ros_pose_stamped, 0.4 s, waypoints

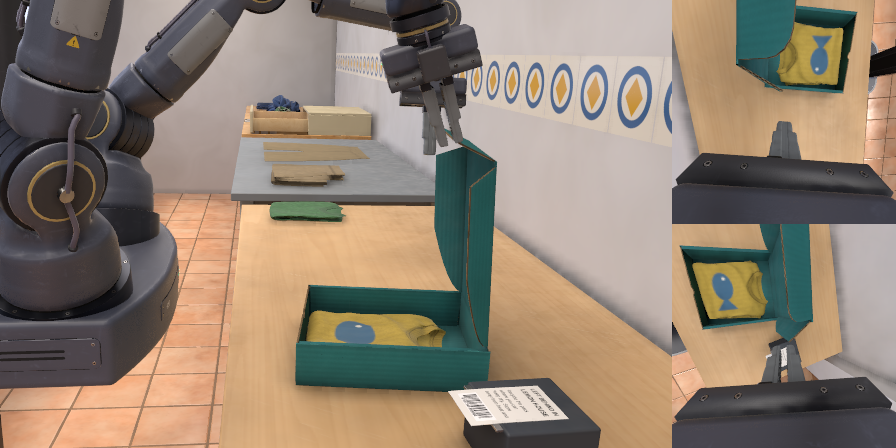R 531 -139 367, 34 6 -94, 93 -17 32, 8. L 602 183 305, -3 -17 -98, -98 17 0, 0. Base. Camera 274 -937 458, 14 96 -25, 99 -14 3
right_pose: {position: {x: 0.5312, y: -0.1388, z: 0.3671}, orientation: {x: 0.750, y: 0.638, z: 0.152, w: 0.086}}
right_gripper: {position: 0.0075}
left_pose: {position: {x: 0.6023, y: 0.1832, z: 0.3050}, orientation: {x: 0.640, y: -0.763, z: 0.055, w: 0.068}}
left_gripper: {position: 0.0000}
base: {forward: 0.0000, left: 0.0000, turn_left: 0.000}

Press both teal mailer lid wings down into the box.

right_pose: {position: {x: 0.5465, y: -0.1627, z: 0.3399}, orientation: {x: 0.760, y: 0.639, z: 0.115, w: 0.022}}
right_gripper: {position: 0.0088}
left_pose: {position: {x: 0.6137, y: 0.1778, z: 0.3007}, orientation: {x: 0.640, y: -0.764, z: 0.056, w: 0.068}}
base: {forward: 0.0000, left: -0.0001, turn_left: 0.000}
